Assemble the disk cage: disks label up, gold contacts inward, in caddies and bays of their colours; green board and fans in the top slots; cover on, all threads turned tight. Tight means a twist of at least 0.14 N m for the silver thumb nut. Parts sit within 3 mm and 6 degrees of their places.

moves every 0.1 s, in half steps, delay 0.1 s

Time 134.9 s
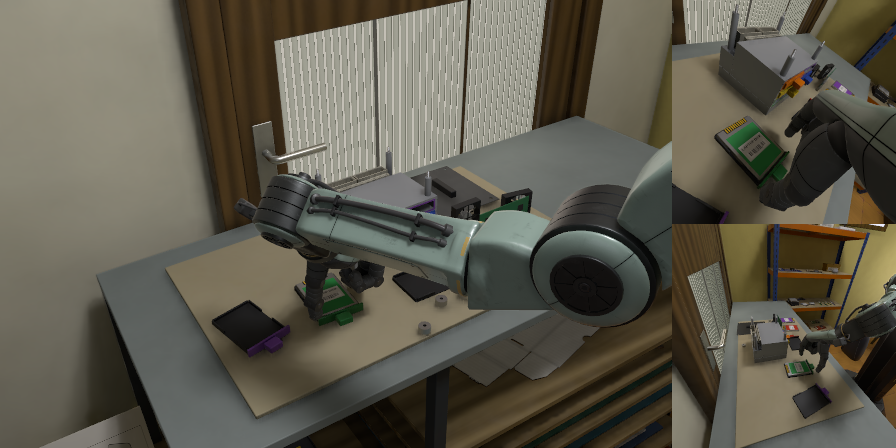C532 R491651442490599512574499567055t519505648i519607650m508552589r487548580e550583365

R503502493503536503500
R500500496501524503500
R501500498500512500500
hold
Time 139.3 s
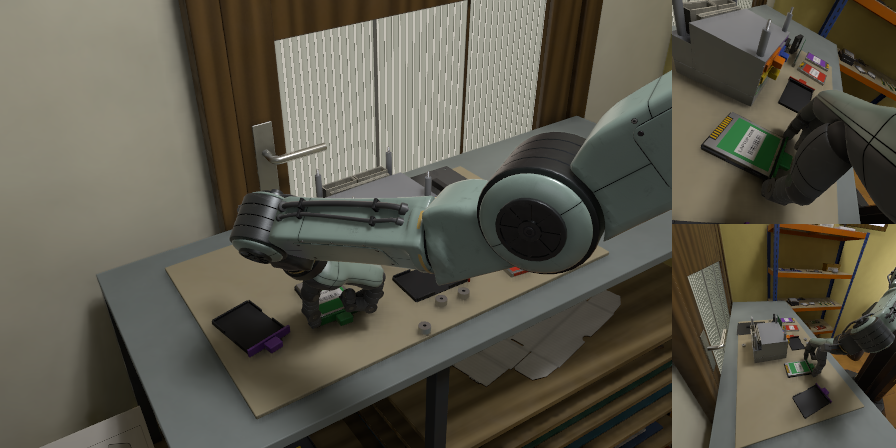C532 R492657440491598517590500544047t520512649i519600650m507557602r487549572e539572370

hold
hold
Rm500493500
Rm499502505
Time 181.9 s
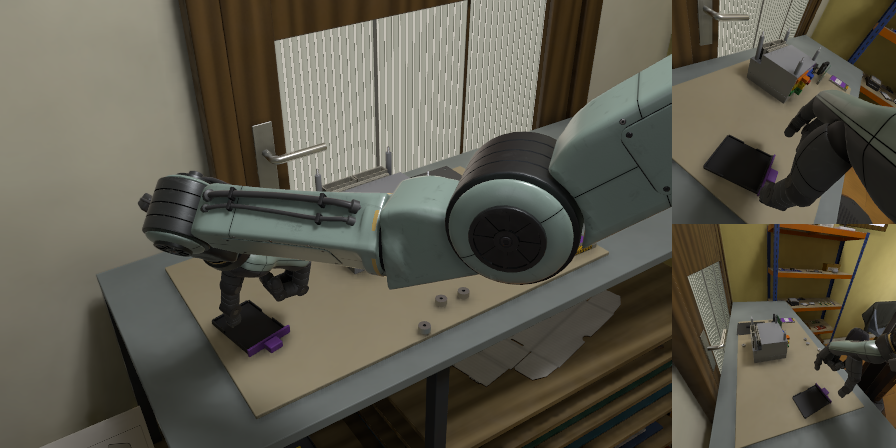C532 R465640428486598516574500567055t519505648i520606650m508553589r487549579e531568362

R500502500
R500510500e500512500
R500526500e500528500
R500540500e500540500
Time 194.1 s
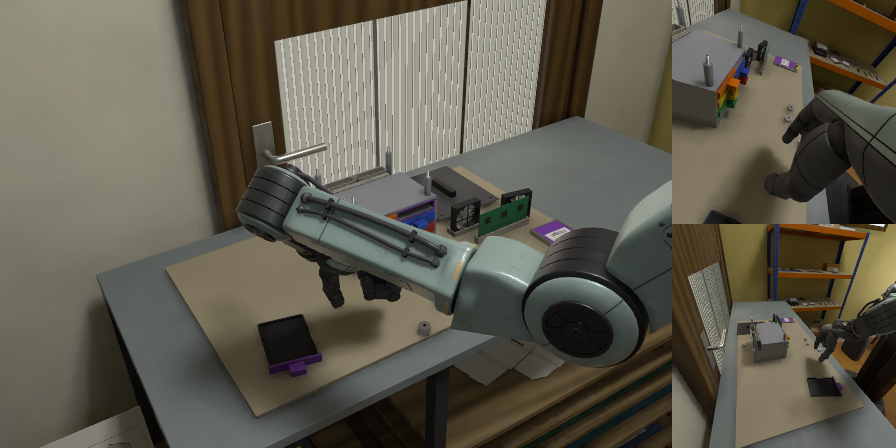C532 R503644436492597525596500529034t519519649i519594650m508552588r487549578e551594363

R615500564508492501500
R620506557508494501500
R622510551508494501500
R622512549508492501500
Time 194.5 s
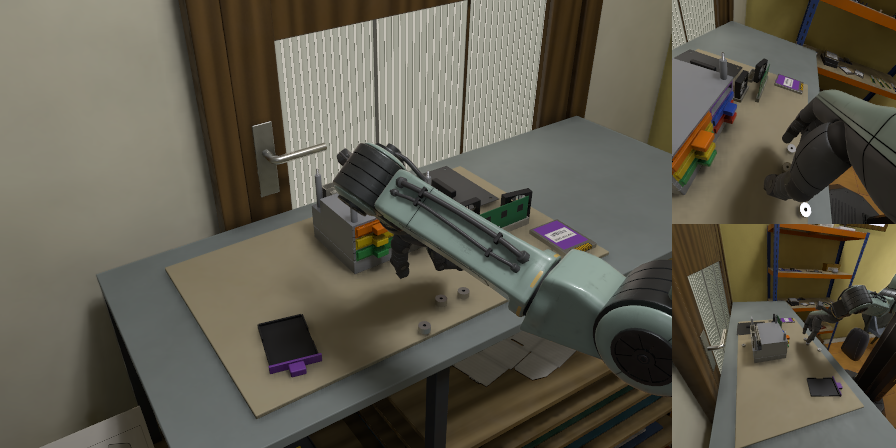C532 R528644450489595529594501534035t520519649i519594650m508552590r487549580e569603362

R621514553508492501500
R619514559508494501500
R617512562508494501500
R614510565508494501500
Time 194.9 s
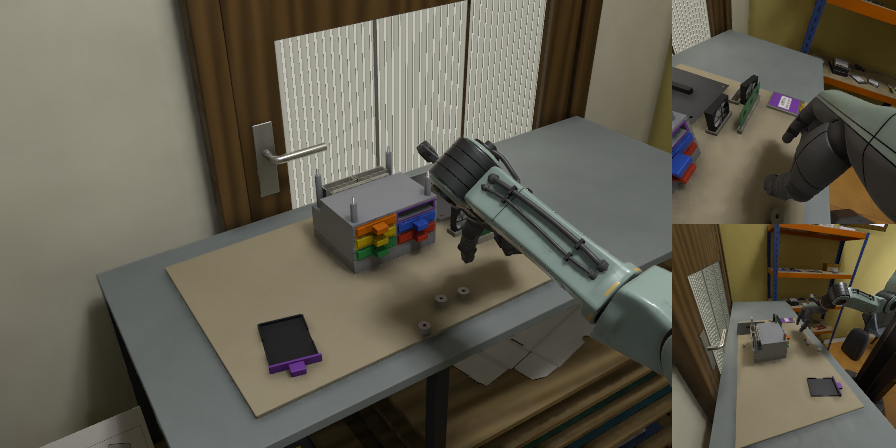C532 R554646462486594532592500540035t520519649i519594650m508552590r487549580e584608358

R612508571508494501500
R603508567508494501500
R590508562506494500500
R568506552506496500500
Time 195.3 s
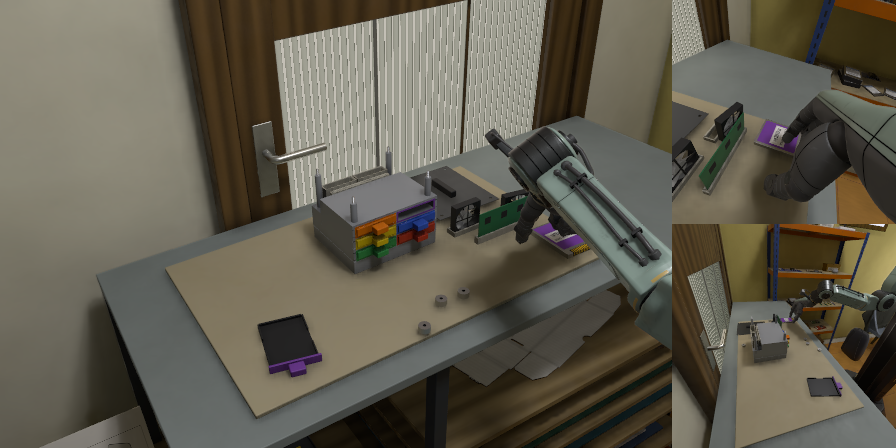C532 R578648477482592536589500545035t520519649i519594650m508552590r487549580e591608359

R546504537
R524502520
R508500507502500501500
hold
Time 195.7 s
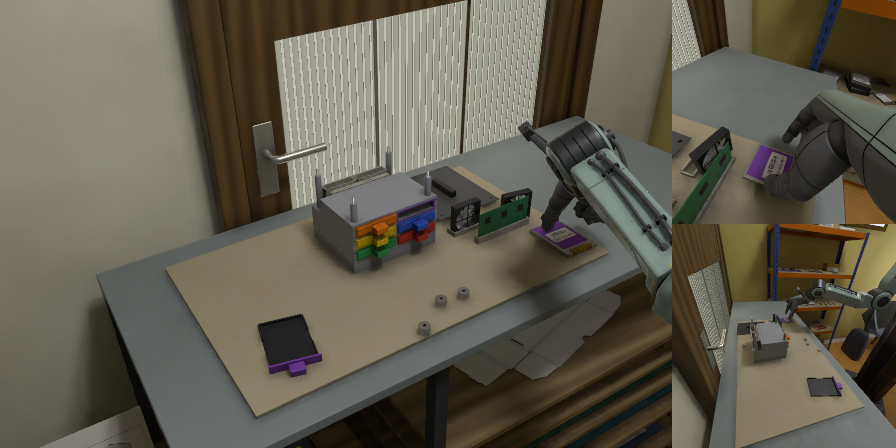C532 R589649485481591537589499547035t520519649i519594650m508552590r487549580e594608363

R500500500
hold
R499510502
R499524502
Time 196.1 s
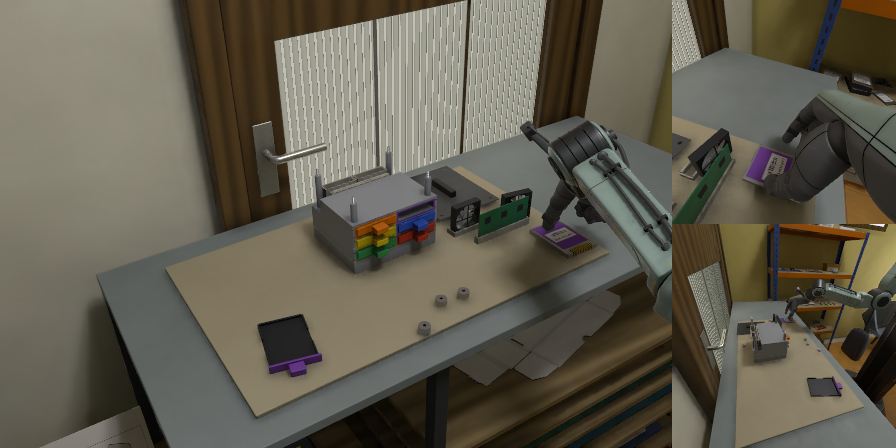C532 R589649485481591538588499547035t520519649i519594650m508552590r487549580e594608362

R500532500
R500530500
R500522500
hold
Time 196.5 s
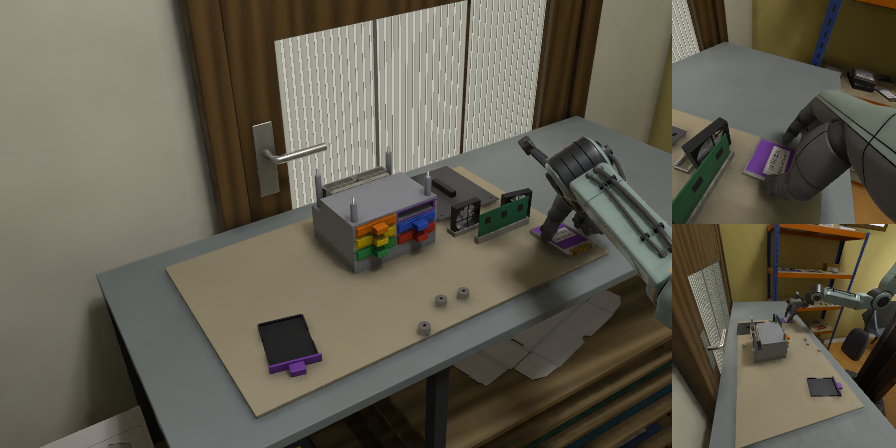C532 R589655486481591538588499547035t520519649i519594650m508552590r487549580e594608362

hold
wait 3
Rt499502500i500497500
Rt499505500i500494500
hold
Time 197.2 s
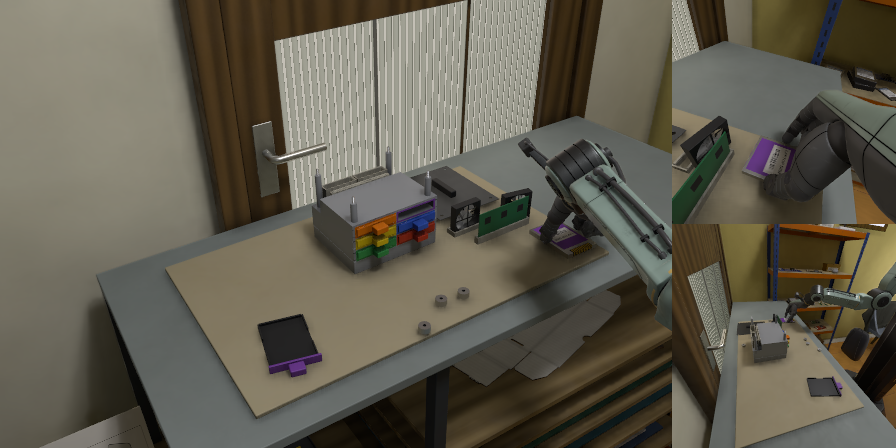C532 R589656485481591538588499547035t520519649i519593650m508552590r487549580e594608362

Ri500499500
Rt499504500
Rt499504500
Rt499505500
Rt500505500
Rt499505500
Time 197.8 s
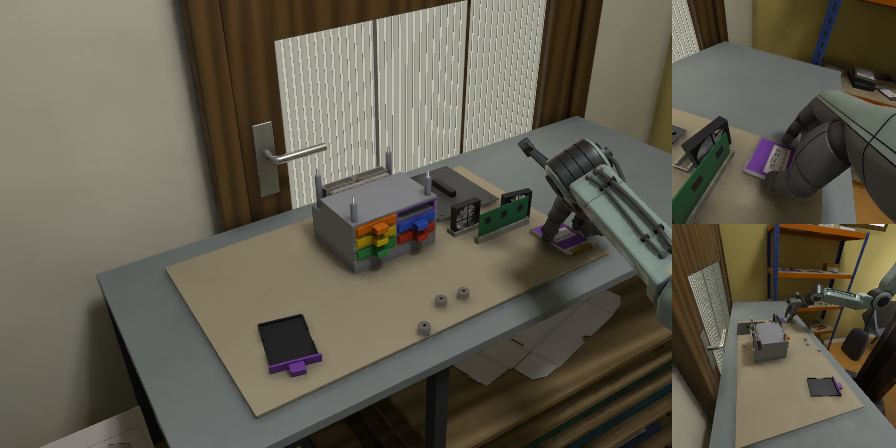C532 R589655485481590538588499547028t520524649i519591650m508552590r487549580e594608362

Rt499501500
Rt500507499i501492499m500500499r500500499
Rt500514497i502485498m500500496r500500496
Rt501520495i503481496
Rm500500496r500500496
Ri502483496m500500496r500500497
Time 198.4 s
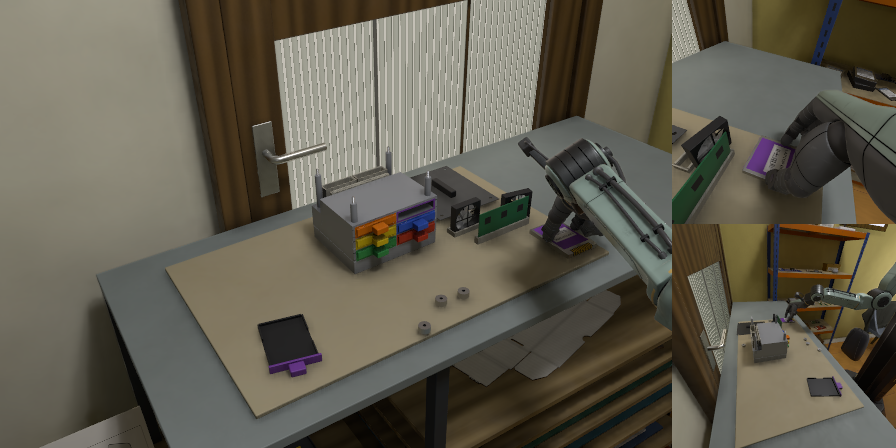C532 R589655485481590538588499547025t520525649i520587650m508552586r487549577e594608362

Rm500500496r500500497
Rm500500496r500500497
R500500500m500500496r500501497
R498484499
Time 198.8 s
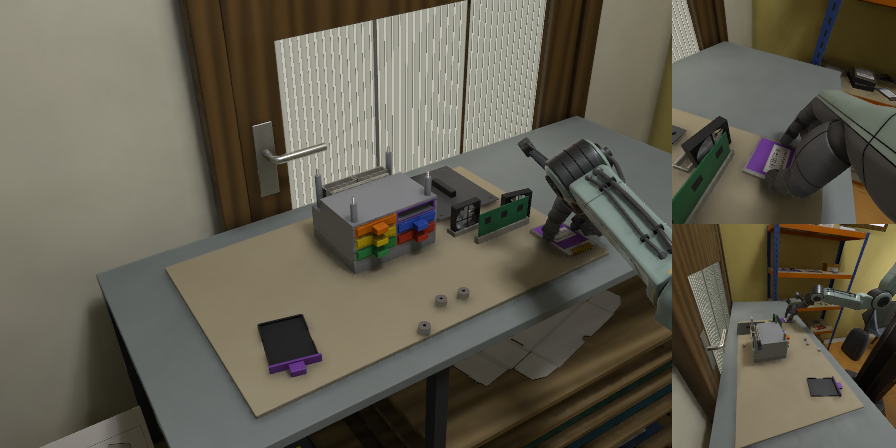C532 R589655485481590538589499547025t520525649i520587650m508552582r487549573e594608362

R493468495500494500500m500500496r500501497
R470466482500476500500
R447474465503458499500t501519496m500501497r500501497
R429480451503444499500
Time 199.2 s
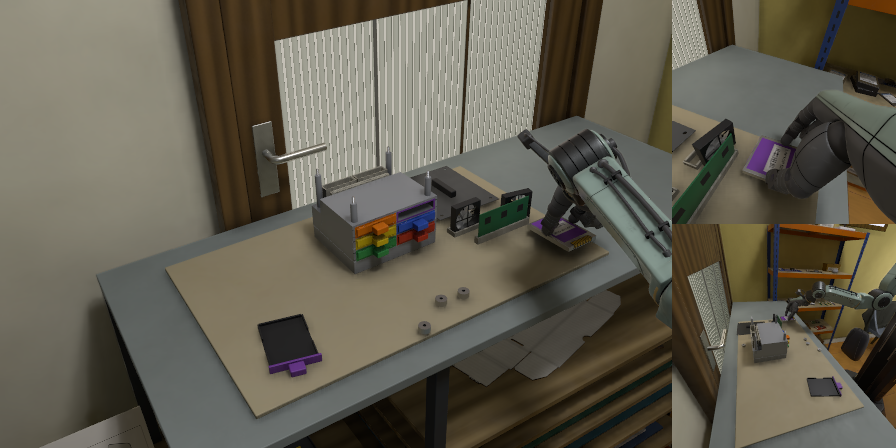C532 R586651484478591536585499553025t520526649i520588650m508552577r487550570e594608360

R420484446502436501500
R414486445501432503500
R411488447503430503500
R411490447503430503500
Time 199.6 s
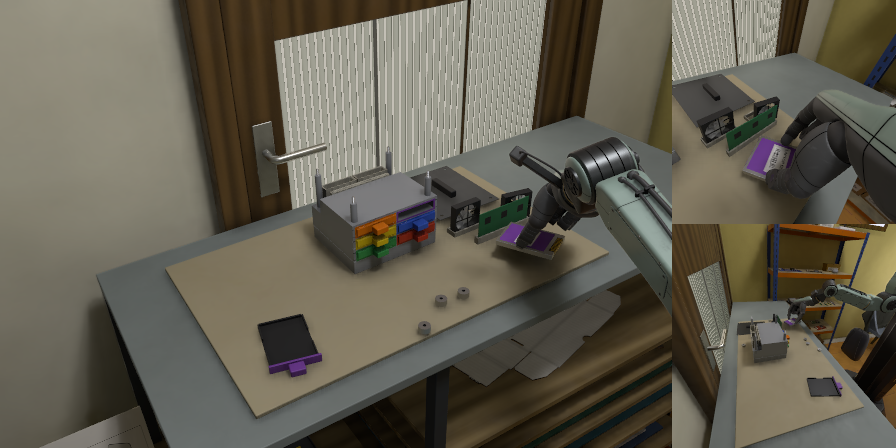C532 R568647472465590524552498585026t520526649i520588650m508553576r487551568e597611348

R412492445501432503500
R412494445501432503500
R409494446501430503500
R409496448500430504500
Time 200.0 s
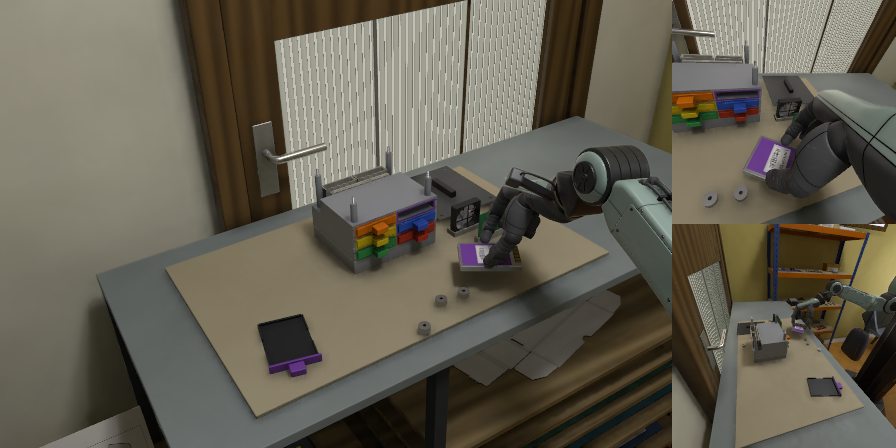C532 R548645459457590505503497600026t520526649i520588650m508553576r487551568e598612344

R407498447500430504500
R407500447499430504500
R407500447499430504500
R407500447499432504500
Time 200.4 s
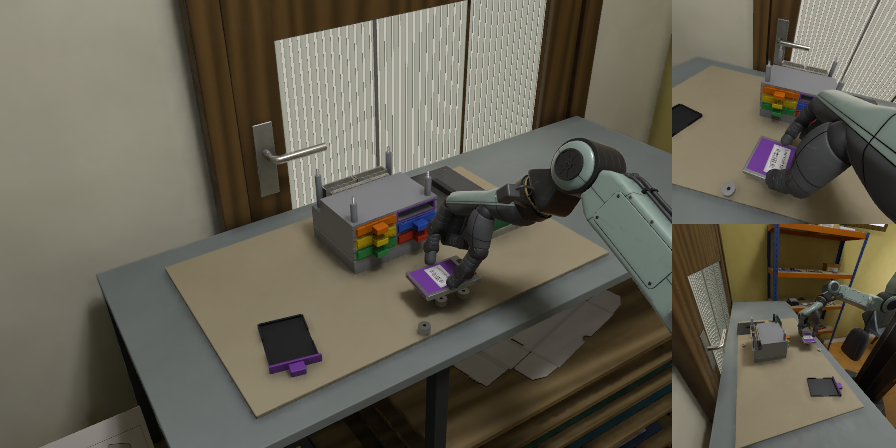C532 R528645446459590482453496588026t520526649i520588650m508553576r487551568e595611351

R406502444499432504500
R407504447499432504500
R411506448499436504500
R414506450497440503500
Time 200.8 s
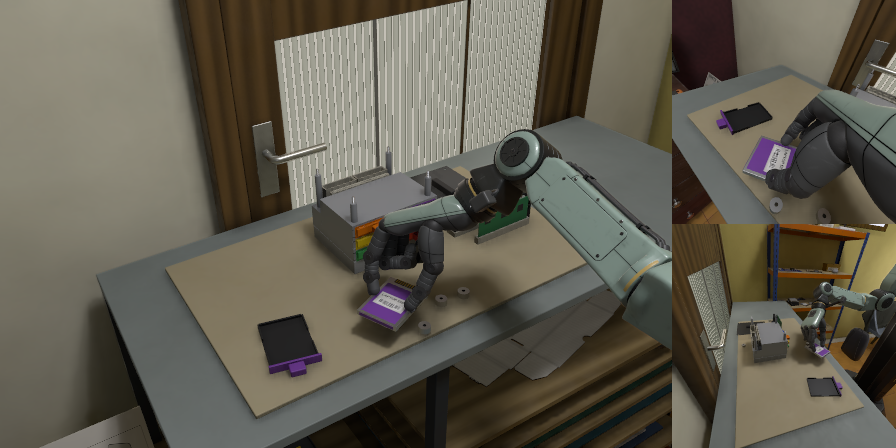C532 R509646433472589464415495553026t520526649i520588650m508553576r487551568e587607364

R420508452497442503500
R425508456497446501500
R429508457499450502500
R435506462499456502500
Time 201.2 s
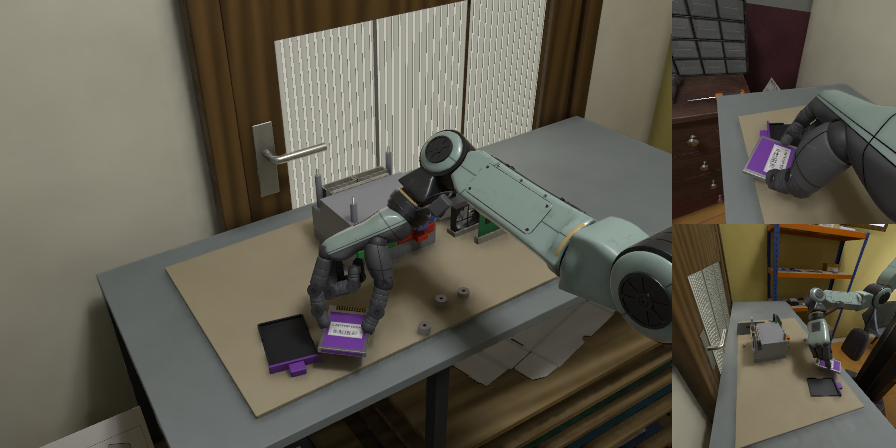C532 R492648422489588454401494512026t520526649i520588650m508553576r487551568e574598377

R446506468497462501500
R453506471497468501500
R460504476499474502500
R469502481500480500500
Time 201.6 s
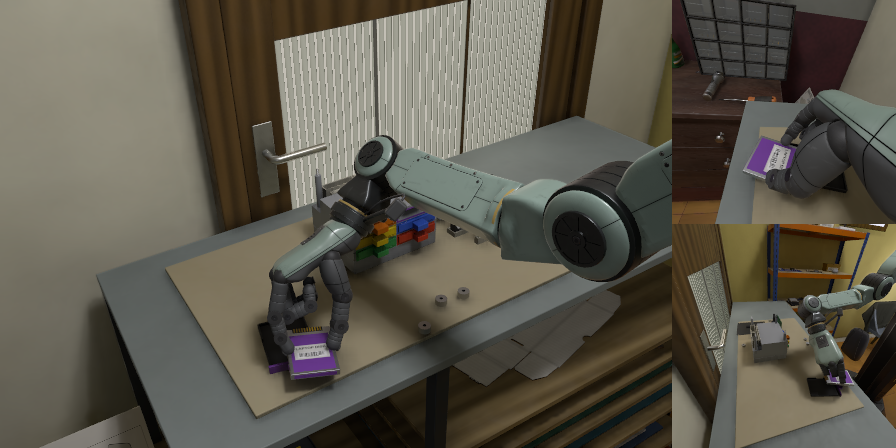C532 R480650415503587451402493482026t520526649i520588650m508553576r487551568e559586386

R483500489500488500500
hold
hold
hold
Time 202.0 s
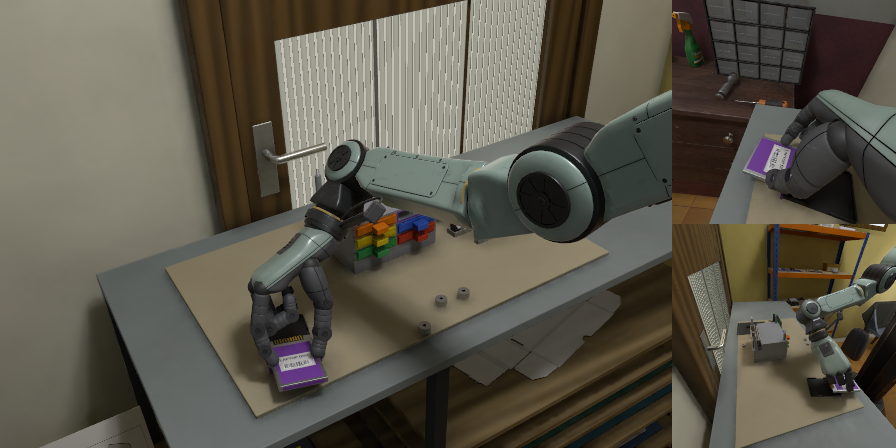C532 R476650412507587452404493472026t520526649i520588650m508553576r487551568e552579390

hold
hold
B503500500
B514500500
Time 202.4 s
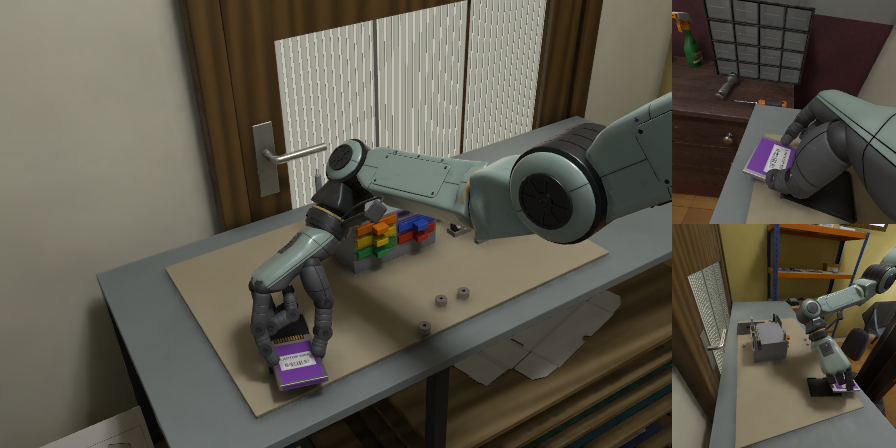C532 R476650412507587452404492472026t520526649i520588650m508553576r487551568e552579390

B527500500
R499504508500500500500 B535500500
B534500500
B525500500
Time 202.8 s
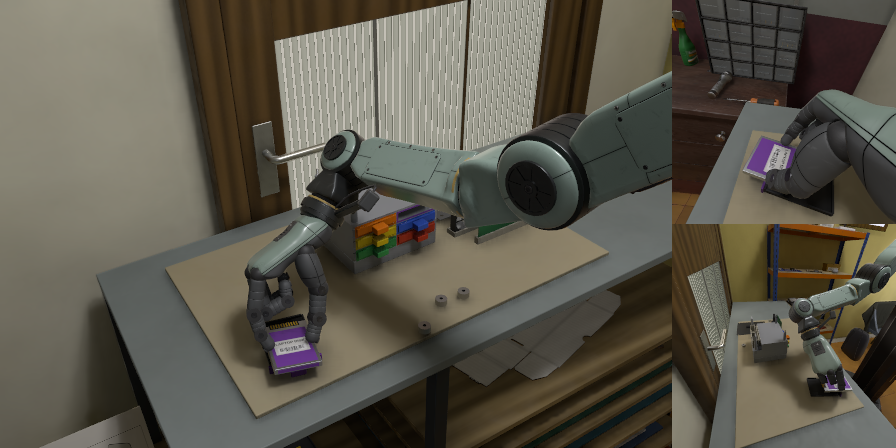C532 R473650421507588452404492472026t520526649i520588650m508553576r487551568e550579399

B511500500
hold
hold
hold
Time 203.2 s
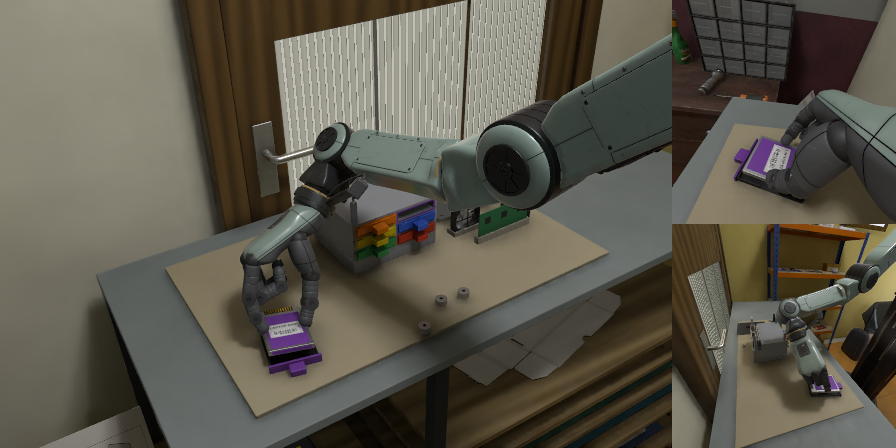C532 R471651428507587452404492472026t520526649i520588650m508553576r487551568e547579406

R498502506
hold
hold
hold
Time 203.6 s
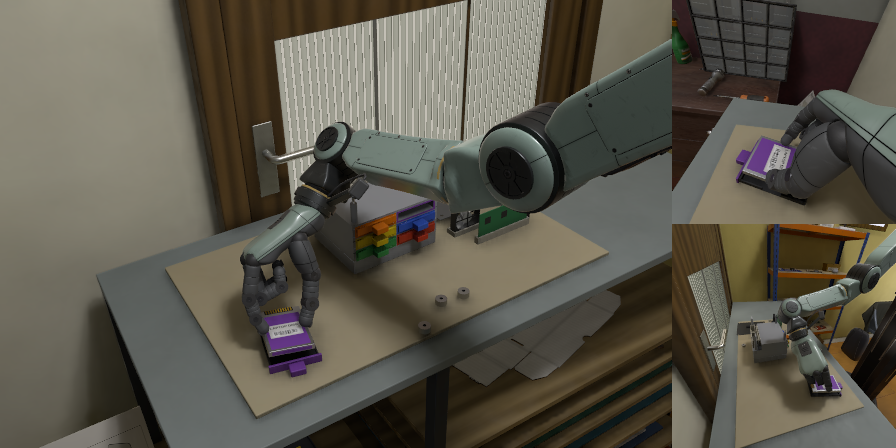C532 R471651428507587452404493472026t520526649i520588650m508553576r487551568e548579406

R501504496498500499500
R502512501496500499500
R501514503
R501512503
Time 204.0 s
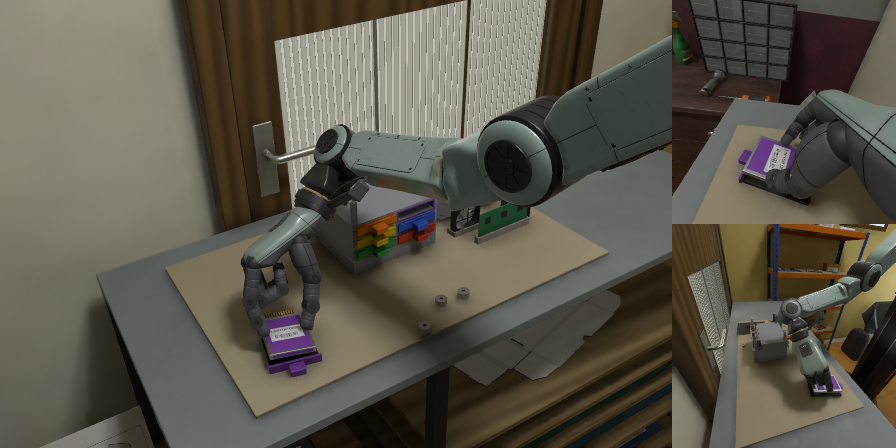C532 R471651428508587451404493472026t520526649i520588650m508553576r487551568e547577407

R503504503
R504498506
R503500503504500501500
R500502500507500503500
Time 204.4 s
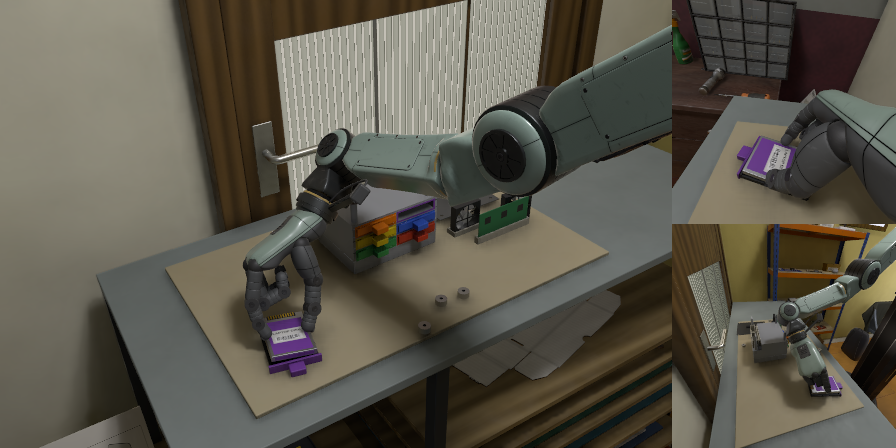C532 R472653428508587450404493472026t520526649i520588650m508553576r487551568e546575409

R501504498508500501500
R501502498506500500500
R499502497505500498500
R499506497503500493500
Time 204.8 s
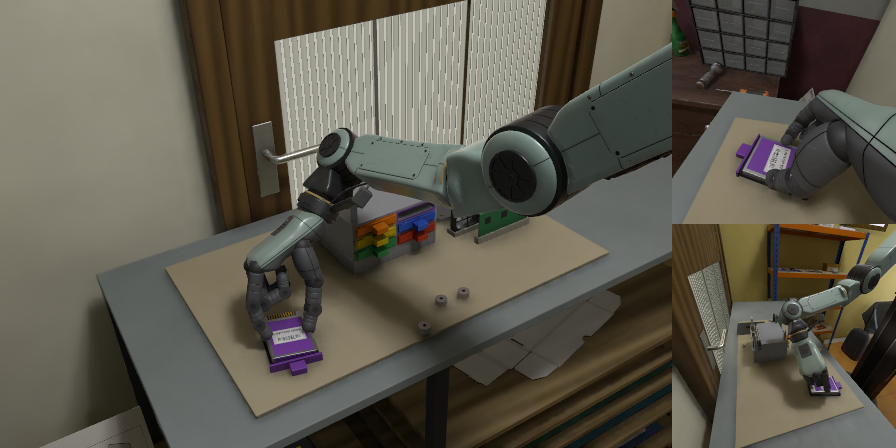C532 R472653429507589455404493472026t520526649i520588650m508553576r487551568e548580405

R497506501503500493500
R497504501503500493500
hold
hold
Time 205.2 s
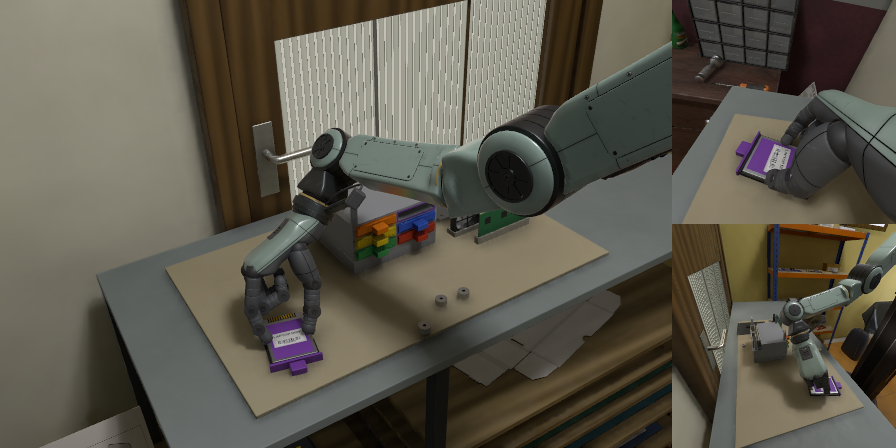C532 R472655429511590457404499472026t520526649i520588650m508553576r487551568e547580405

hold
Rt501515497i502486497m500500501r500501500
Rt500501500i500499500m500499506r500499505
R500498500t499485500i499514500m500500507r500498510
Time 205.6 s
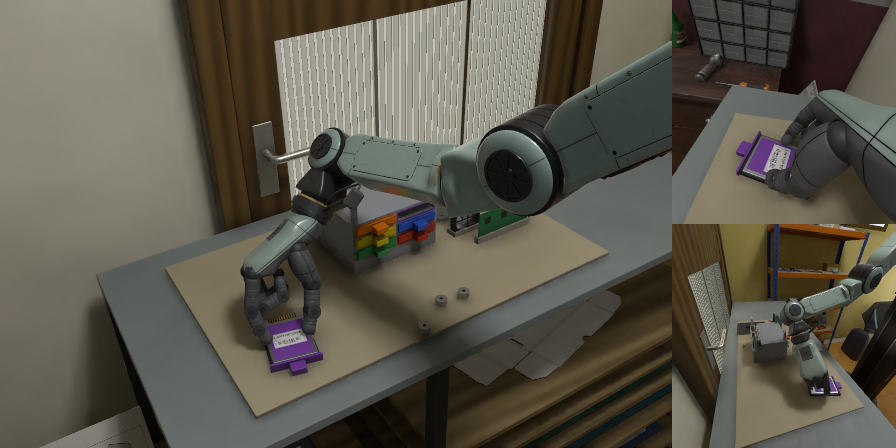C532 R472655429512590457404499472026t520526649i520588650m508553576r487551568e547579405

R500496500t499480500i499519500m500498510r500499508
R502490501t499479500i499519500m500500509r500499507
R502482501t500490500i500509500
R500478500i500502500
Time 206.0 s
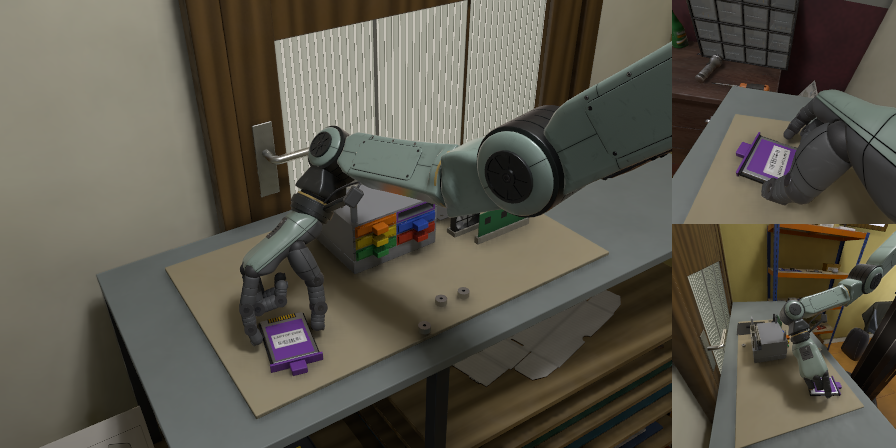C532 R472654429512590457404499472050t519508649i519605650m508552586r487549577e547580404

R501480498
R501488498
R500496500
hold
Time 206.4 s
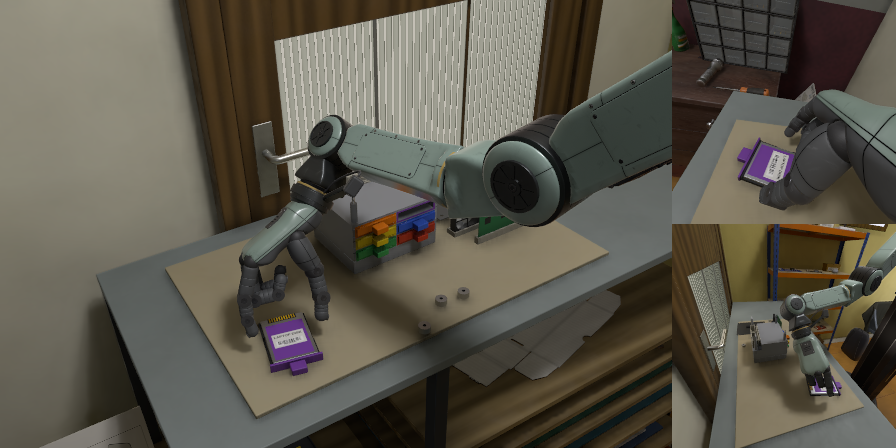C532 R472650429512590458404499472055t519505649i519607650m508553589r487549579e548582403

hold
hold
R500498500
R500488500e500490500
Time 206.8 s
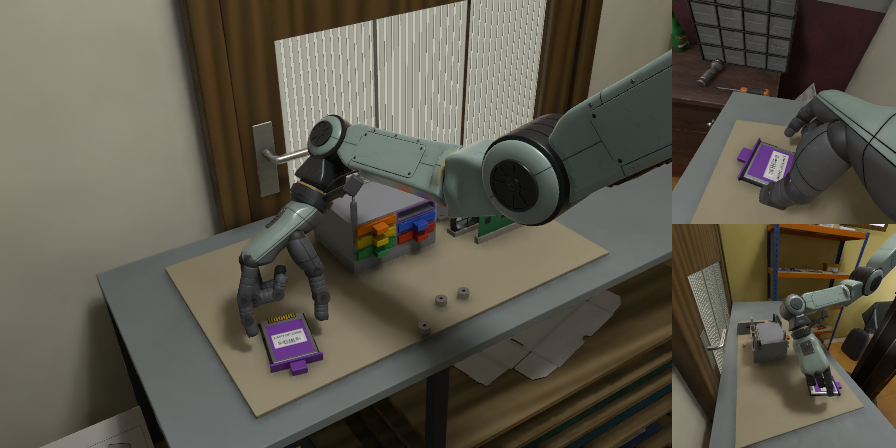C532 R472650429512590457404499472055t519505649i519607650m508553589r487549579e548582403

R500472500e500472500
R500460500e500460500
R501458498e500458500
R501466498e500462500
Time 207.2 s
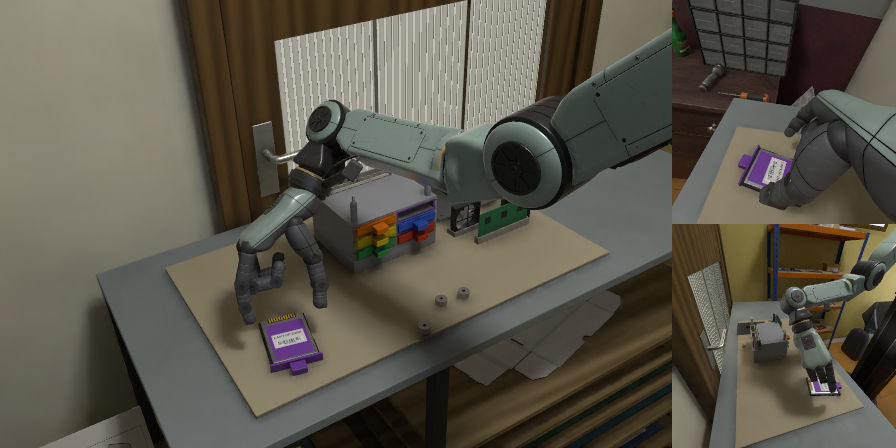C532 R472643429512590457404499472055t519505649i519607650m508553589r487549579e548577403

R500482500e499478502
hold
hold
hold
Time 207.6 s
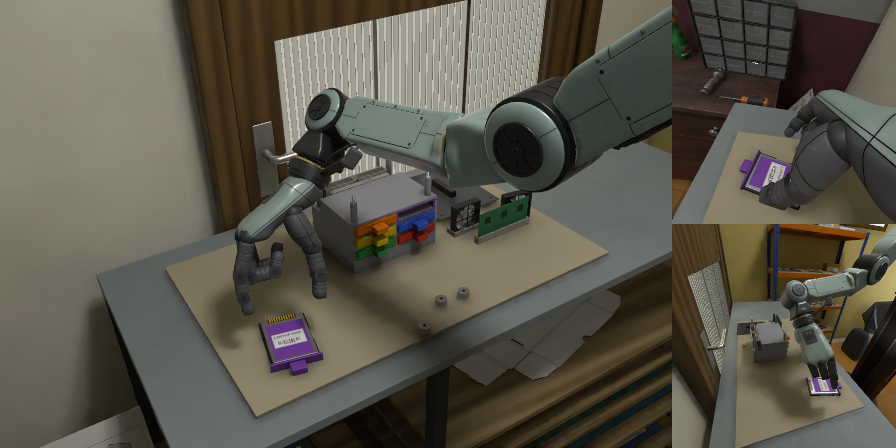C532 R472640429512590457404499472055t519505649i519607650m508553589r487549579e548571403

hold
R503500499500510500500
R503502497502522501500
R507504494503532499500
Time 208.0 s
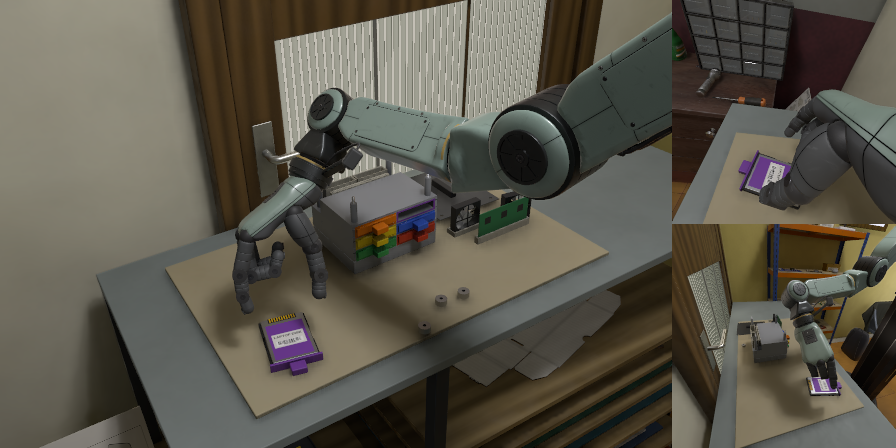C532 R472640429510590457403500477055t519505649i519607650m508553589r487549579e549573402

R507502494503538499500
R507502492504544501500
R506504490504550501500
R506506490504556500500
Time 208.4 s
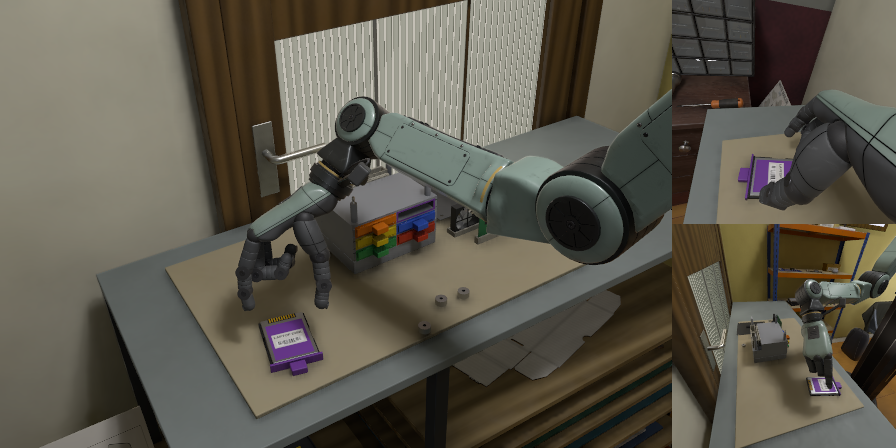C532 R472640427497591459400500508055t519505649i519607650m508553589r487549579e560586390

R507506488505562498500
R508506486505564498500
R505506487505560498500
R504506489505556498500
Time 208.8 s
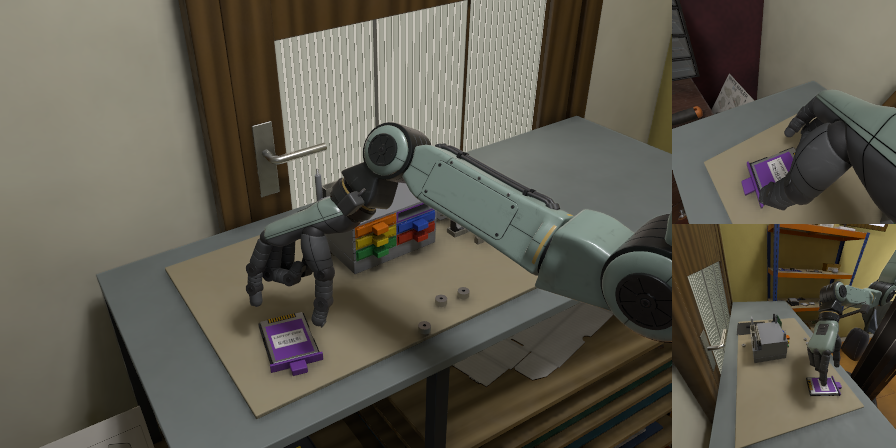C532 R473641425480592467415500552055t519505649i519607650m508553589r487549579e572596373

R504506489505554498500
R502508488503552497500
R502508488501552496500
R502506488502552494500
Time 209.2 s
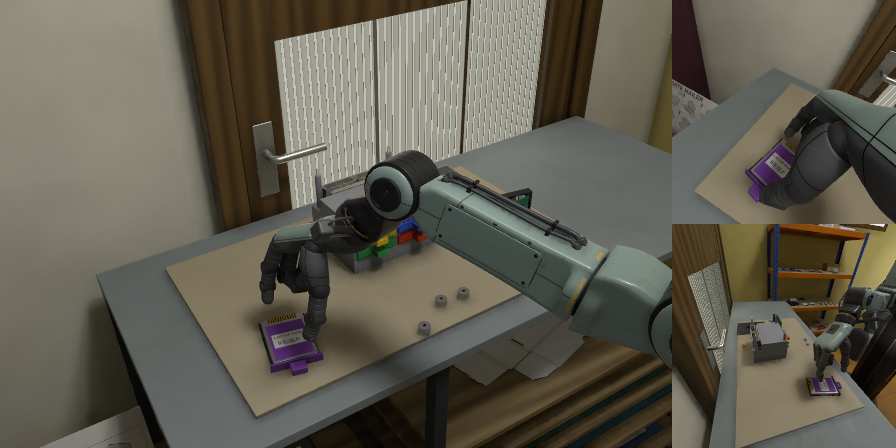C532 R474643423471594480442500582055t519505649i519607650m508553589r487549579e579600362

R502506490502550494500
R502508490502550494500
R502508488501554496500
R501508487501556496500
